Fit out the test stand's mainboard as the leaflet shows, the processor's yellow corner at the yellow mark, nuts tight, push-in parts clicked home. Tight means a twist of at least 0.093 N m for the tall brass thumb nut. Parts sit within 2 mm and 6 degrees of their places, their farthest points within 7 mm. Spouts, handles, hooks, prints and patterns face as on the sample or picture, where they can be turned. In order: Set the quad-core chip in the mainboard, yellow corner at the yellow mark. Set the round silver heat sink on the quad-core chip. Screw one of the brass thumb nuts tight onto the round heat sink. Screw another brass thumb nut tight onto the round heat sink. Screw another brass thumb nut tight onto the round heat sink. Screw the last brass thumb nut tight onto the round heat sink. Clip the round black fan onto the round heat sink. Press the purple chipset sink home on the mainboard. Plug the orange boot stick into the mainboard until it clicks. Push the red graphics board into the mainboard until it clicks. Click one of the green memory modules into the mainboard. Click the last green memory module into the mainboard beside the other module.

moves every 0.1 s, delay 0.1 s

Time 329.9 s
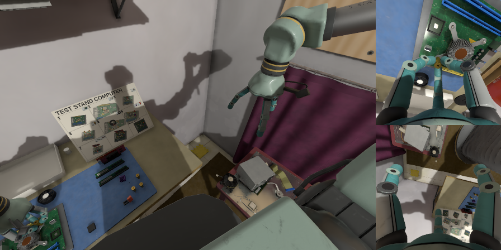C545 R553580345500600500410500456142t500418647i571541647m429541647e606501303 L366651281500600500505500400012t500514647i513493647m488493647e363586211

L500501499500564500500t500494496i490507494m510505494
L500501500500570500500t500492495i488508493m511506493
L500500499500572500500t500491496i488508493m513506493
L500500499500572500500t500491495i487509492m514506492
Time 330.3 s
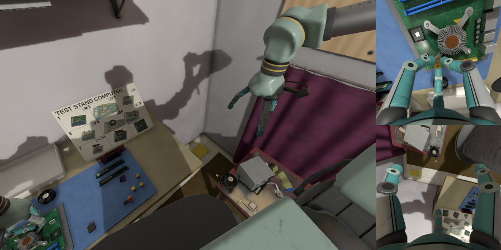C545 R553580345500600500410500456142t500418647i571541647m429541647e606501303 L366651281500600500437500423010t500512646i512493646m489494646e362582211

L500500499500573500500t500490495i486509491m515506491
L501500499500573500500
L501500499500573500500t500491495
L501500499500572500500
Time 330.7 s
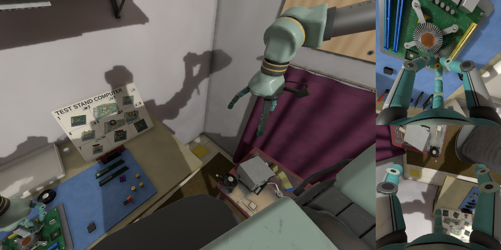C545 R553580345500600500410500456142t500418647i571541647m429541647e606501303 L366651281500600500400500498009t500512646i511493646m489494646e360579212

L501500499500572500500
L500500499500572500500
L500500499500573500500e497486505
L500500499500573500500i487509492m515504492
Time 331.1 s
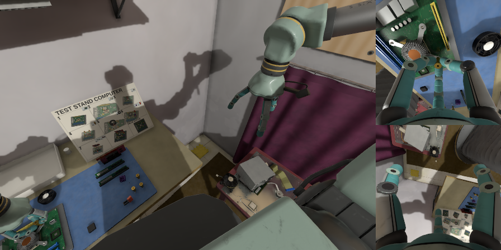C545 R553580345500600500410500456142t500418647i571541647m429541647e606501303 L366651281500600500433500574009t500512646i511493646m489495646e360575213

L500500499500573500500
L500500499500573500500
L500500499500572500500
L500500499500572500500
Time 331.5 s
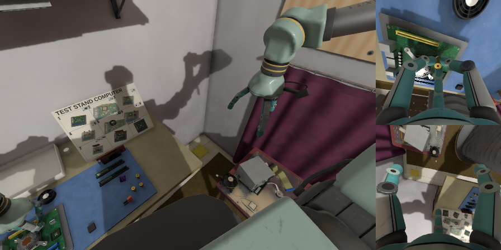C545 R553581345500600500410500456142t500418647i571541647m429541647e606501303 L366651281500600500513500599009t500512646i511493646m489494646e359572214

L500500499500572500500
L500500499501573500500
L500500499501573500500
L500500499500573500500
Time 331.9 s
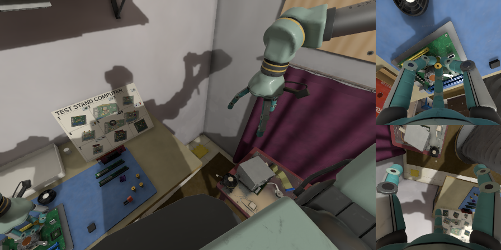C545 R553581345500600500410500456142t500418647i571541647m429541647e606501303 L366651281500600500584500555009t500512646i511494646m489494646e358569215

L500500499500573500500
L500500499500573500500
L500500499500573500500
L500500499500573500500
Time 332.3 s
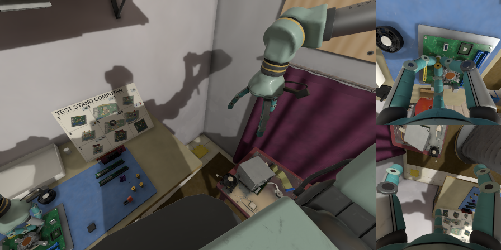C545 R553581345500600500410500456142t500418647i571541647m429541647e606501303 L366651281500600500596500472009t500512646i512494646m489494646e358566216

L500500499500569500500
L500500499500548500500
L500500499500525500500
Lt500492496i489508493m513503493
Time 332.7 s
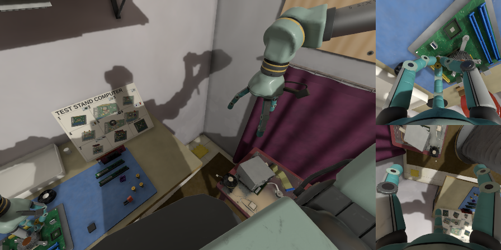C545 R553581345500600500410500456142t500418647i571541647m429541647e606501303 L366651281500600500548500412009t500512645i512494646m489494646e358564217

L501500499500502500500t500494497i491507495m511501495
hold
Lm510503495
Li489505495
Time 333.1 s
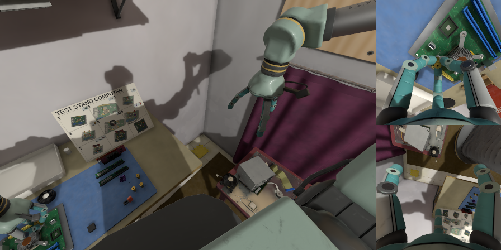C545 R553581345500600500410500456142t500418647i571541647m429541647e606501303 L366651281500600500541500409010t500512646i513495646m490492646e358564217

hold
L502499500
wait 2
Lt500493497i488505494m511506494
Lt500492496i487506493m512507493
Lt500491496i485506492m513508492
Lt500490495i485507491m514508491
L501500499500499500500t500495498i492503496m508504496
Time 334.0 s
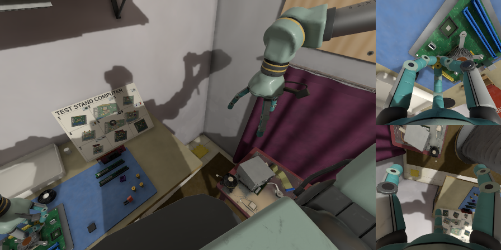C545 R553580345500600500410500456142t500418647i571541647m429541647e607501303 L367651281500600500541500409009t500512646i512494646m489493646e358563217

L501499499500496500500t500501500i501500500m500499500
L501499499500486500500t500502500i502499500m499499500
L501499500500471500500t500503500i502499500m498499500
L501499500500455500500t500504500i503498500m497498500e500500500
